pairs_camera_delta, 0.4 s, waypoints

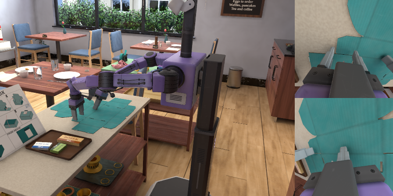R -352 66 1749, -43 90 6, 30 8 95, 0. L -424 109 1590, 0 90 44, 34 -41 85, 60. Base. Camera 722, 3 -93 -36

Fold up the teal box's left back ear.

R: position x=+1 y=+8 z=+1 rotation rx=+0.1 ry=+0.0 rz=-0.5 | L: position x=-1 y=+18 z=+9 rotation rx=+0.1 ry=+0.4 rz=+0.3 | base forward=+0 left=+0 turn_left=+0.0
